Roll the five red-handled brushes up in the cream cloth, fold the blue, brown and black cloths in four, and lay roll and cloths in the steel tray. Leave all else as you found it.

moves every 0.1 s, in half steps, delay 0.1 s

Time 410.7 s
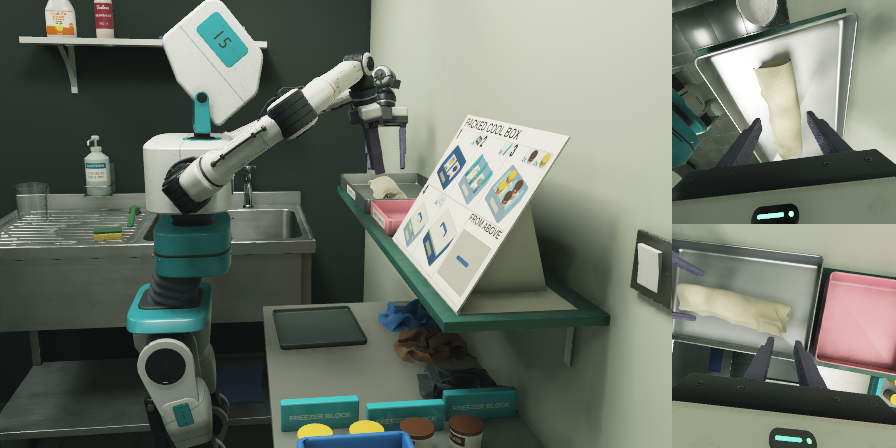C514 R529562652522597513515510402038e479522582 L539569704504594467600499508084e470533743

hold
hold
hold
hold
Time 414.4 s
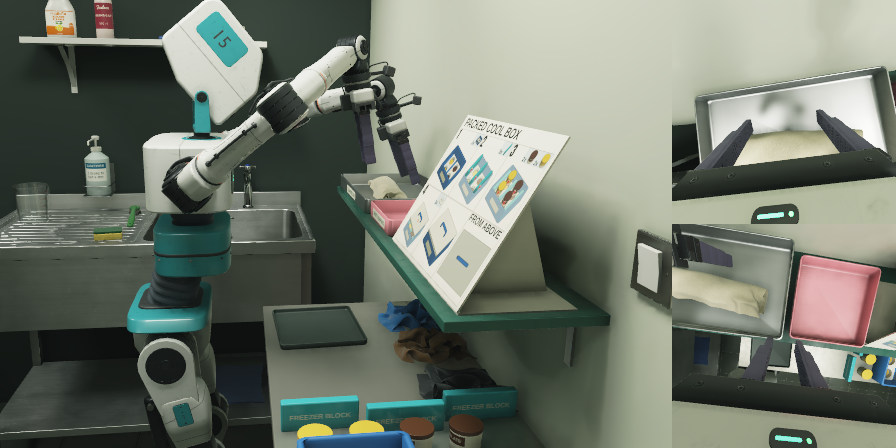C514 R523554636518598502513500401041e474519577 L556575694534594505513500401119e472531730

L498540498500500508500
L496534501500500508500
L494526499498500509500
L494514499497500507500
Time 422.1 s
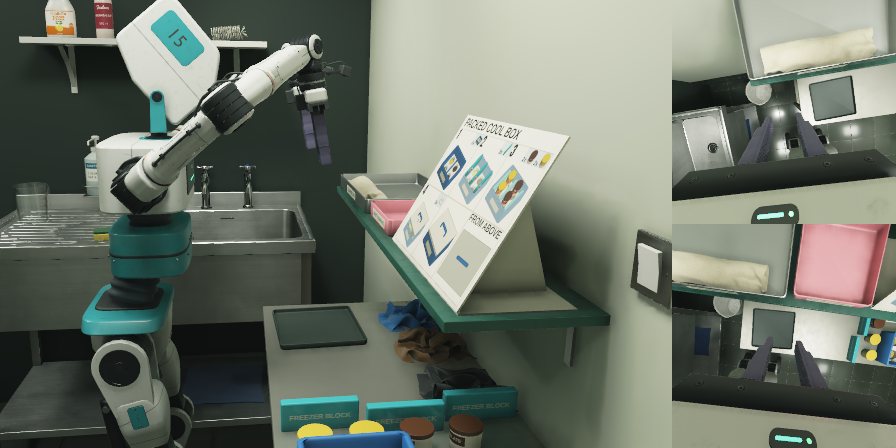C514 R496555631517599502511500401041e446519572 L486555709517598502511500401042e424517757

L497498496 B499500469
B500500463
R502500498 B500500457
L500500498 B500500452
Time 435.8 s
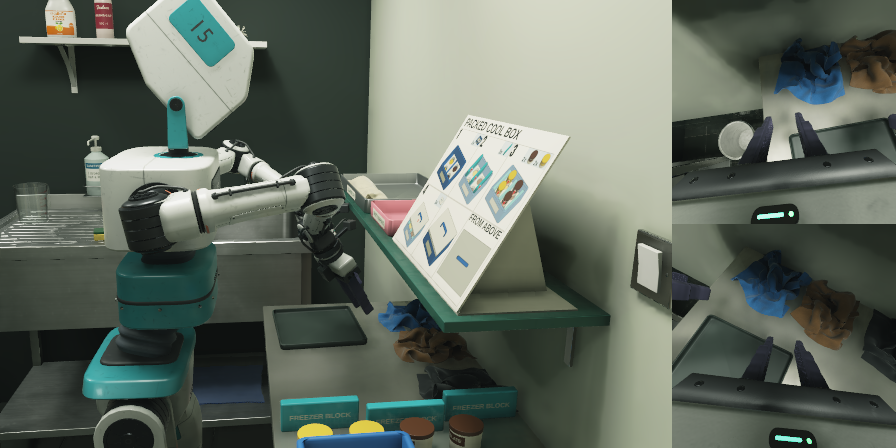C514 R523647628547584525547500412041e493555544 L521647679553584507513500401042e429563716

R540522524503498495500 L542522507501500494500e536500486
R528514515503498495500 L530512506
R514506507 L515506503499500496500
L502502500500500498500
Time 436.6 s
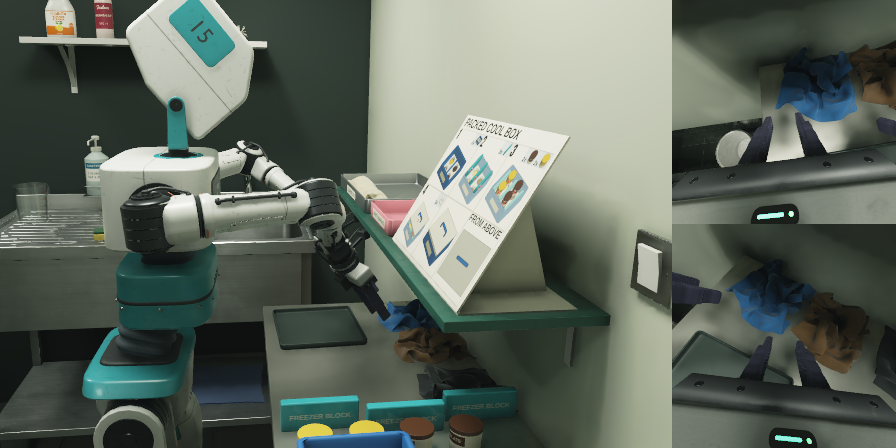C514 R532652634550582528549500413044e493562548 L531652681557582507513500401042e437564714

hold
L518512507500500500495
L537524513500500500488
L544532513
L539532512
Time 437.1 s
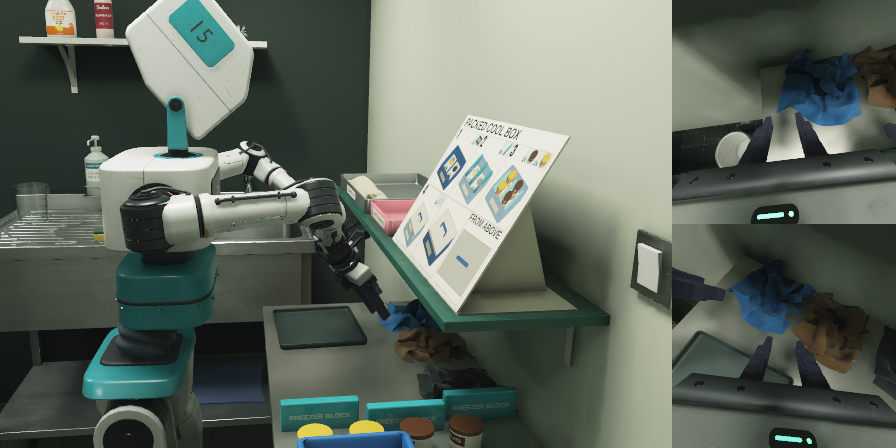C514 R532652634550582528549500413044e493562548 L535655682557582507513500401037e440564712

L530530508
L523526503
L517524503
L515520503
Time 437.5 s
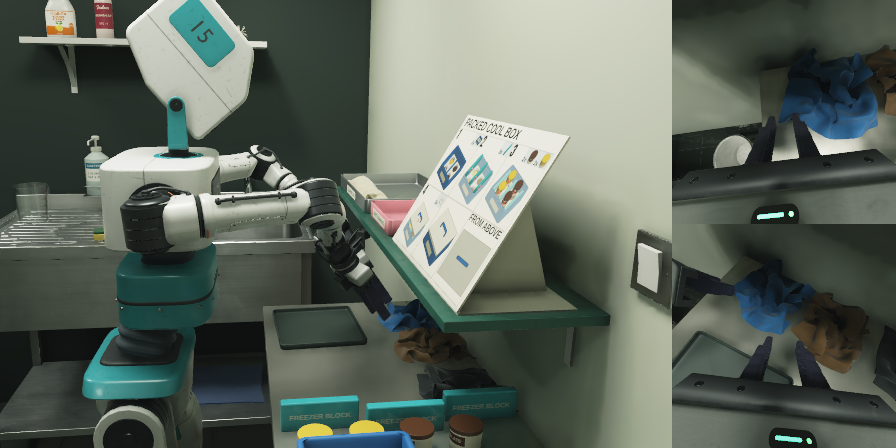C514 R532652634550582528549500413044e493562548 L543662684557582507513500401030e448567708

L511516502
L506510501
hold
hold
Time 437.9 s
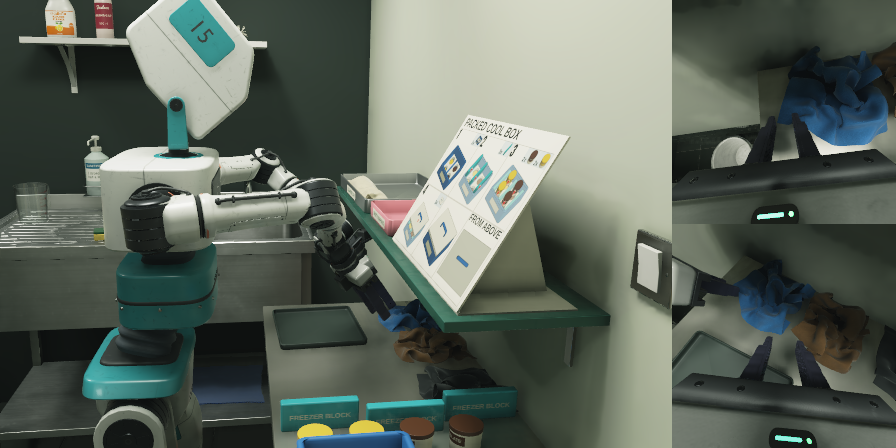C514 R532652634550582528549500413044e493562548 L545665684557582507513500401030e450569707

hold
L500500502500500500494
hold
hold
hold
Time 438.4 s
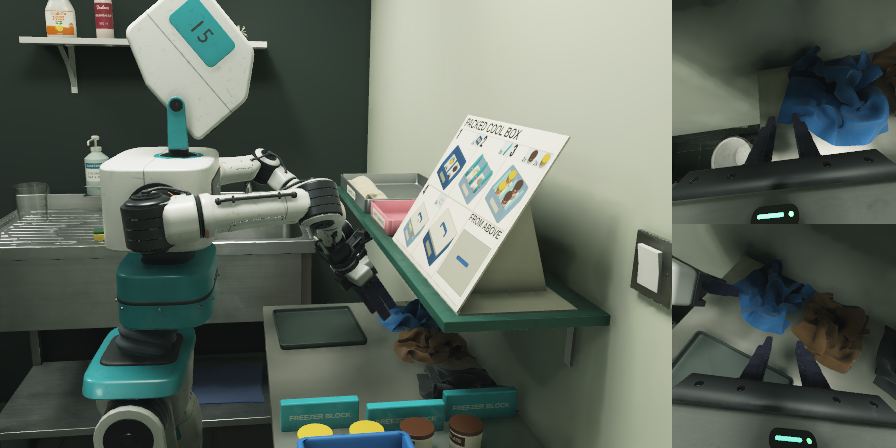C514 R532652634550582528549500413044e493562548 L545665684557582507513500401024e450569707

hold
hold
L500500500500500500494
hold
hold
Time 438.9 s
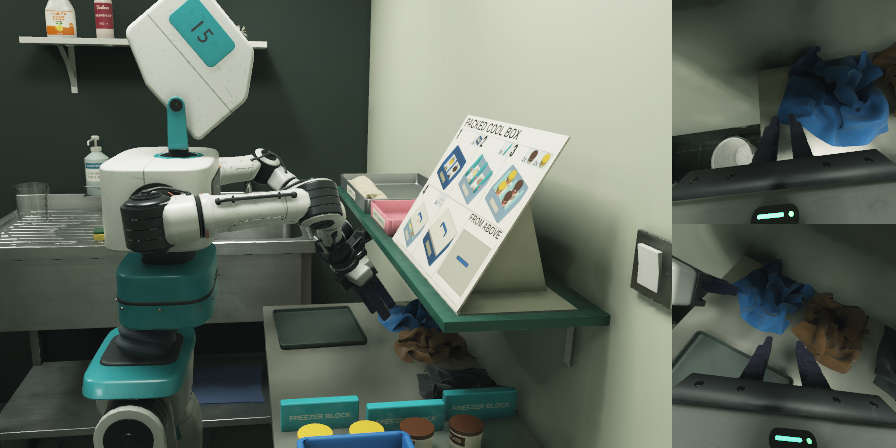C514 R532652634550582528549500413044e493562548 L545665684557582507513500401018e450569707

hold
L500500500500500500494
hold
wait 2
L500500500500500500496
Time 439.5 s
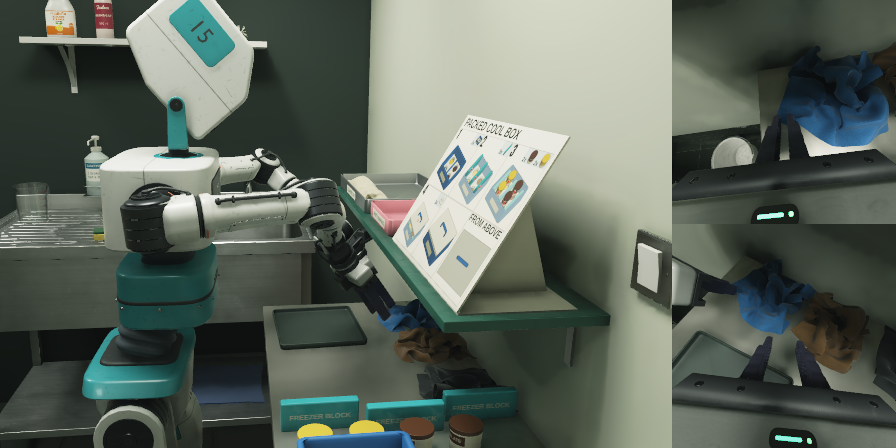C514 R532652634550582528549500413044e493562548 L545665684557582507513500401012e450569707

hold
hold
hold
L500500500500500500493
hold
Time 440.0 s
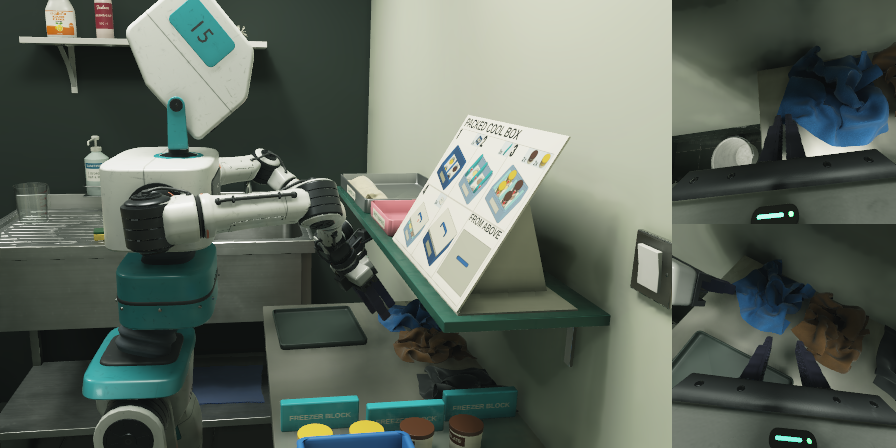C514 R532652634550582528549500413044e493562548 L545665684557582507513500401000e450569707

hold
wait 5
L497482496500500500516
L493468495500500500529
L495472495
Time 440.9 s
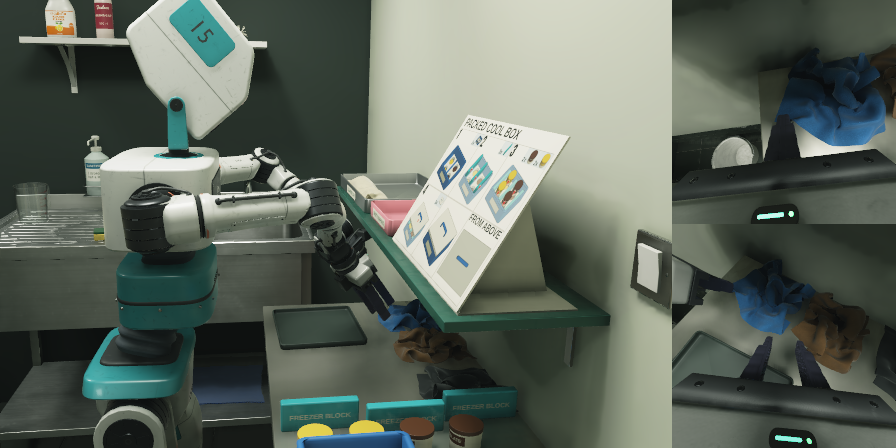C514 R532652634550582528549500413044e493562548 L544663684557582507513500401000e449568708

L499484496500500500540
L501492496500500500525
hold
L500498498
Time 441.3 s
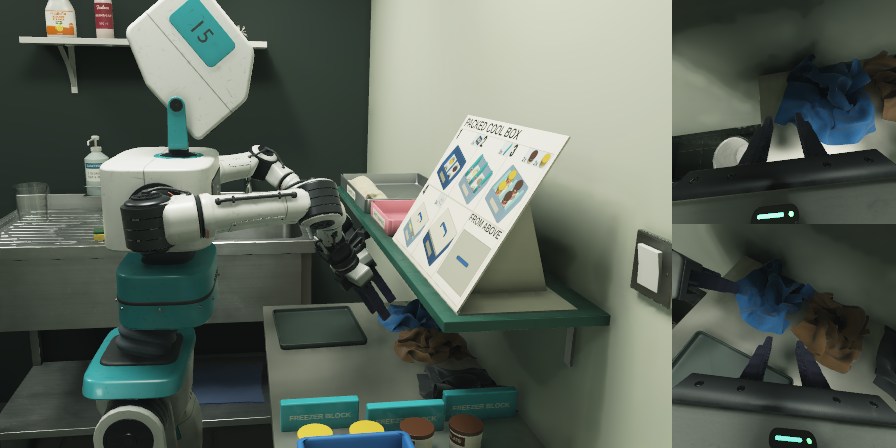C514 R532652634550582528549500413044e493562548 L544659683557582507513500401041e448566708

hold
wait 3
L515506503
L528512506
L532514506
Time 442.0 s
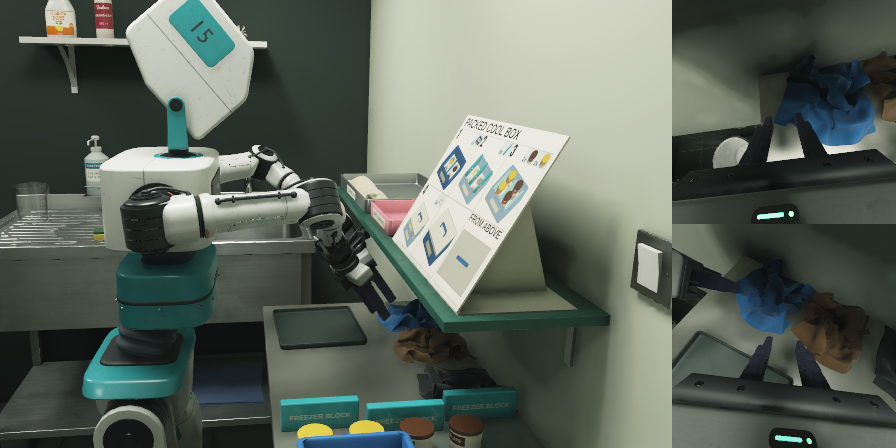C514 R532652634550582528549500413044e493562548 L545660683557582507513500401041e449566708

L526514505
L515514503
L506512501
L502512502
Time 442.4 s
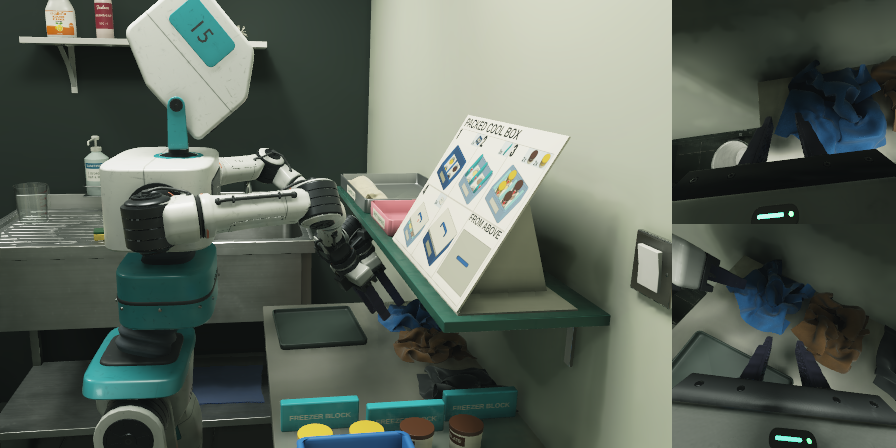C514 R532652634550582528549500413044e493562548 L550663684557582507513500401041e453568705

L502512500
L502508500
L502504500
L500502500
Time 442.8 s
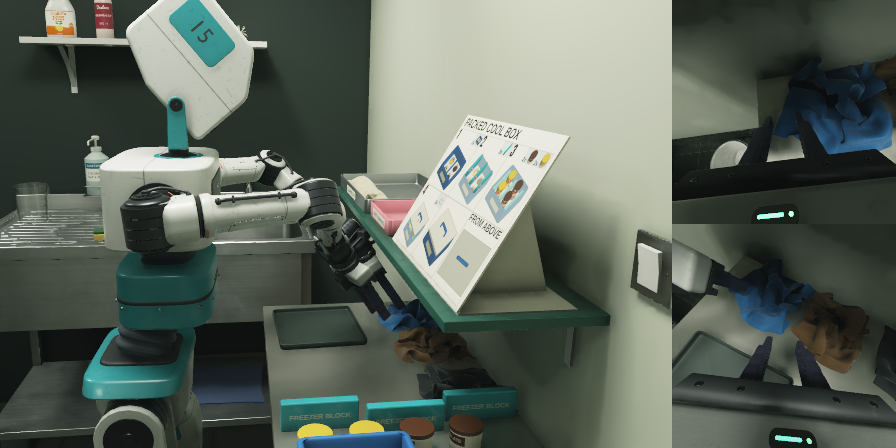C514 R532652634550582528549500413044e493562548 L551665684557582507513500401041e454569704

hold
L498502500500500500493
Le505494497
hold
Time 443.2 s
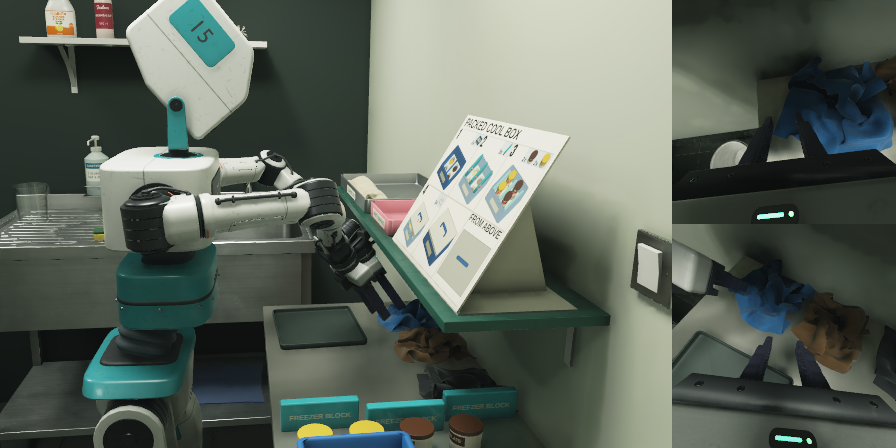C514 R532652634550582528549500413044e493562548 L551665684557582507513500401041e454569704

hold
hold
L500502502500500502495
hold
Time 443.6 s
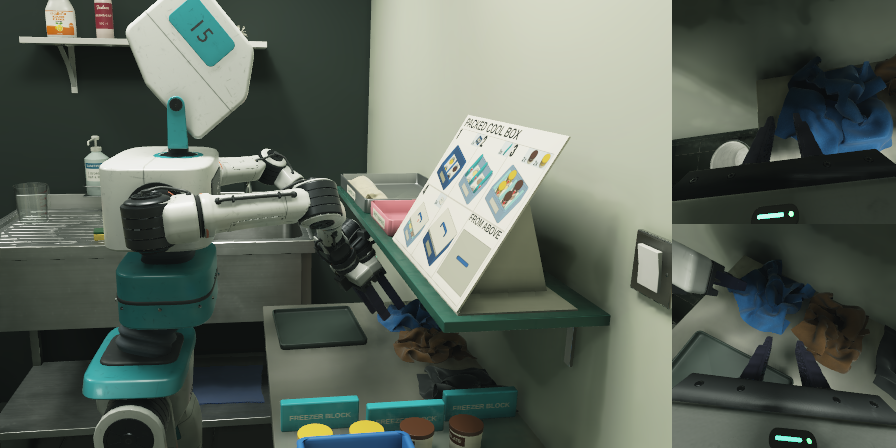C514 R532652634550582528549500413044e493562548 L551665684557582507513500401030e455568704

hold
L500502500
L500502500500500500495
hold
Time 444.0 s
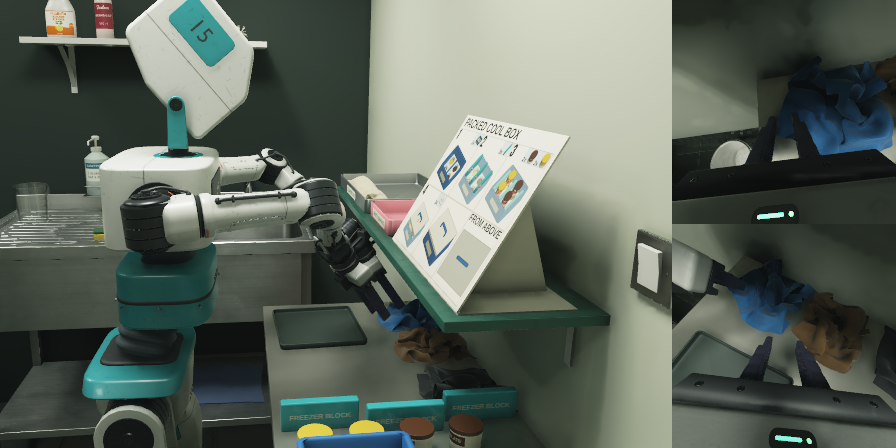C514 R532652634550582528549500413044e493562548 L551665684557582507513500401024e455568704

hold
hold
L500502500500500500495
hold
hold
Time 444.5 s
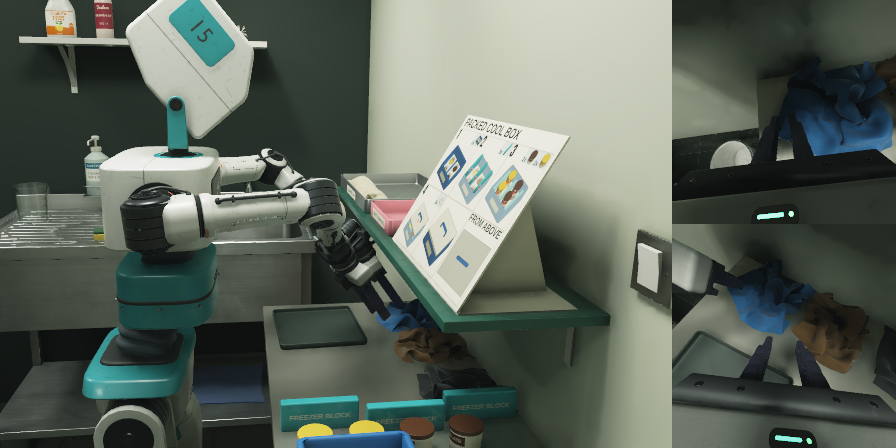C514 R532652634550582528549500413044e493562548 L551665684557582507513500401020e455568704

hold
L500502500500500500495
hold
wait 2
L500502500500500500495
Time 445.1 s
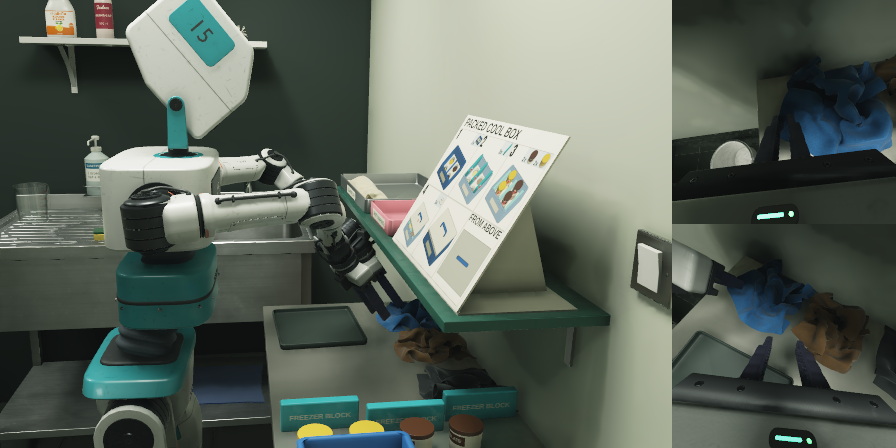C514 R532652634550582528549500413044e493562548 L551665684557582507513500401015e455568704

hold
hold
hold
L500502502500500500497
hold
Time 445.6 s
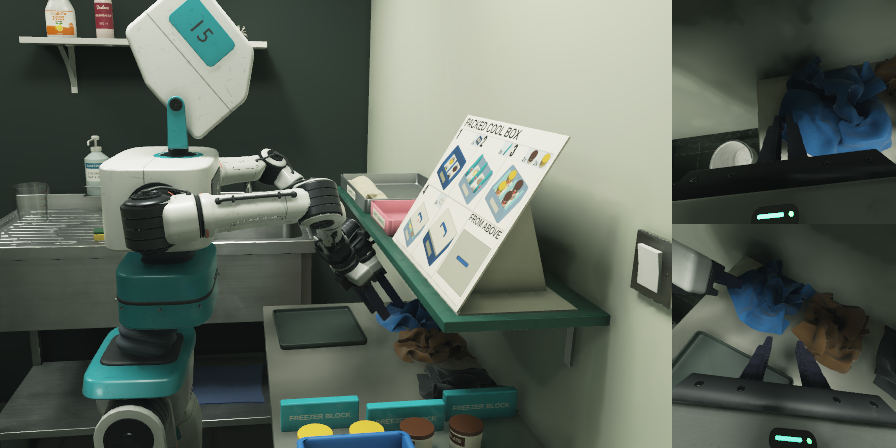C514 R532652634550582528549500413044e493562548 L551665684557582507513500401003e455568704

L500502500500500502504
hold
L500502500500500500495
hold
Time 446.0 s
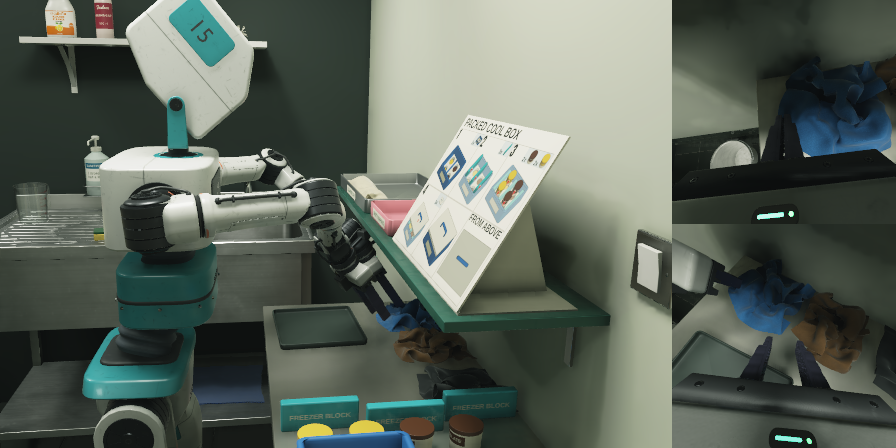C514 R532652634550582528549500413044e493562548 L551665684557582507513500401004e455568704

hold
hold
hold
hold
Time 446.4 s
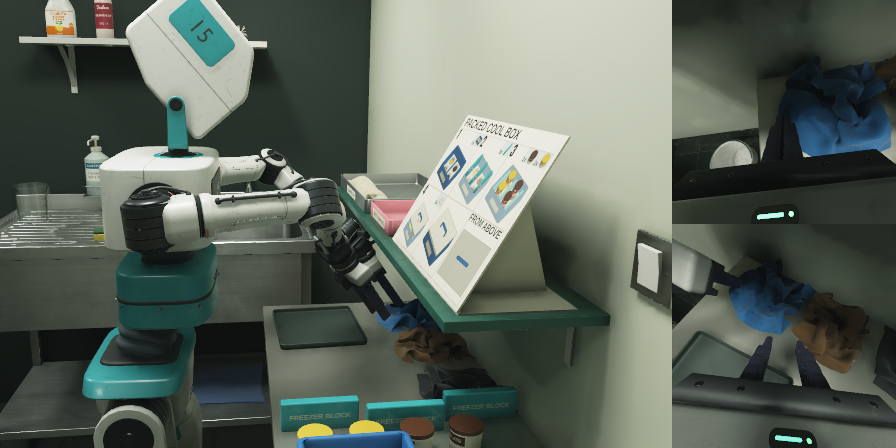C514 R532652634550582528549500413044e493562548 L551665684557582507513499401002e455568704

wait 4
L493494506
L482486514
L477478519
L474478520
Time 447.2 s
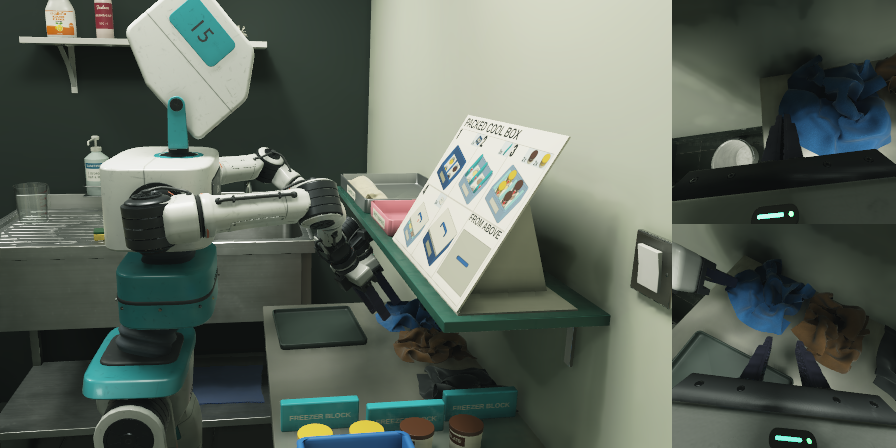C514 R532652634550582528549500413044e493562548 L548663686557582507513500401002e452568706

L470482525e462498522
L468484531e452506526
L463486536
L462490541
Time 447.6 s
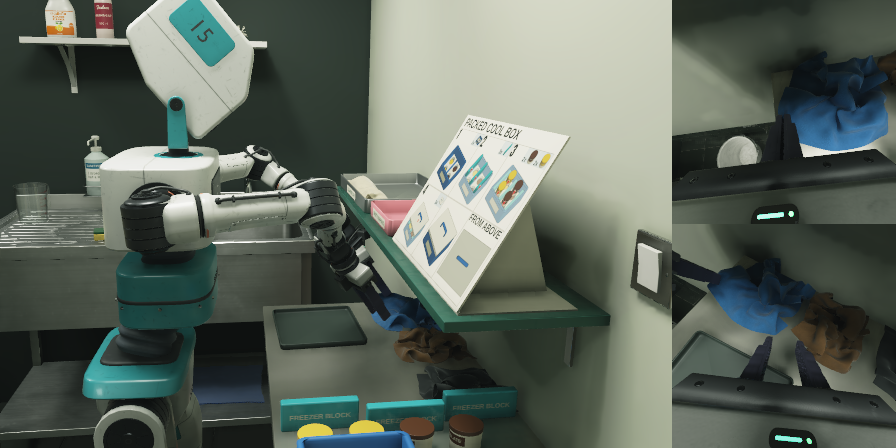C514 R532652634550582528549500413044e493562548 L541659692557582507513500401002e444567711

L465492540
L467494540
L469496539
L472500541
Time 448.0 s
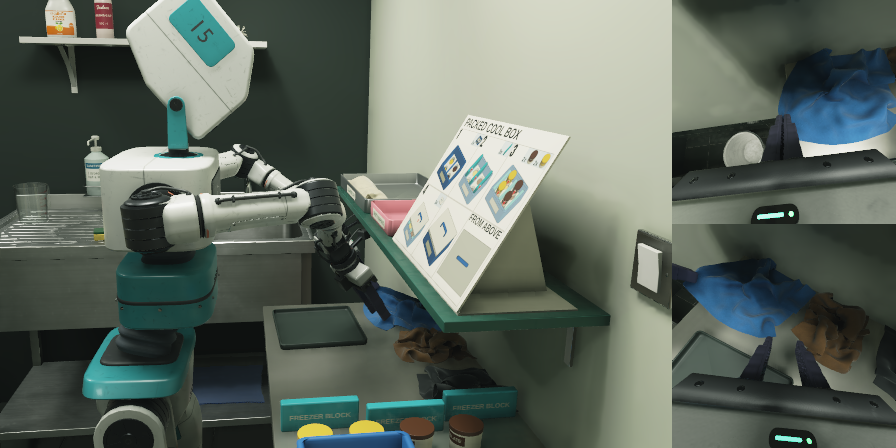C514 R532652634550582528549500413044e493562548 L534658701557582507513500401002e433566715

L474502540
L475500538
L482500530
L488500521
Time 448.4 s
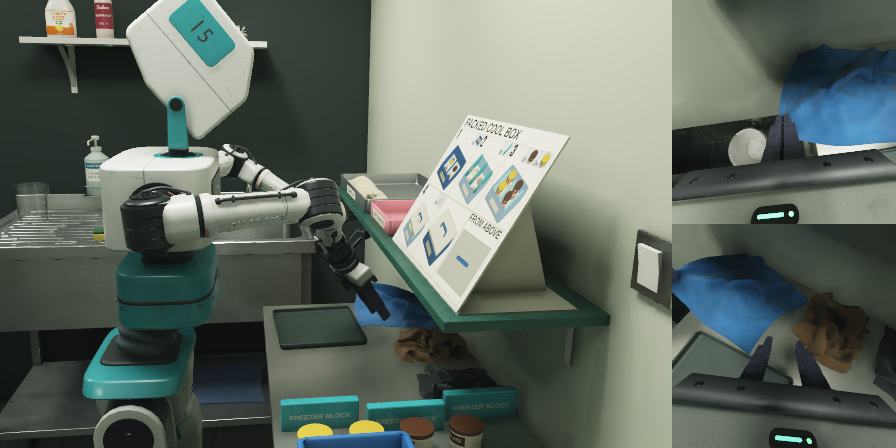C514 R532652634550582528549500413044e493562548 L527658710557582507513499401002e424567718

L494500509
hold
hold
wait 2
R497504525502488498500e499514504
